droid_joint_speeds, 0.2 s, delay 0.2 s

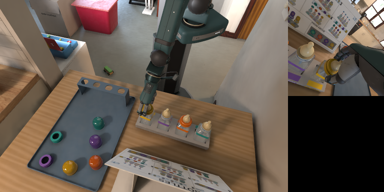R joints 55 36 116 -10 0, 386 -433 137, 1 0 -100, 57 -82 1, 59, tips 15 10 124, 22 83 126, 4 84 126. Torso joints 708. Base. Camera 773 -640 812, -54 26 -80, 42 91 2

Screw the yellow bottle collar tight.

[-0.11, 0.06, 0.36, -0.95, -1.69, 0.39, 0.000, 0.000, 0.000, 0.000, 0.000, 0.000, 0.000, 0.000, 0.000, 0.000, 0.000, 0.000, 0.00]
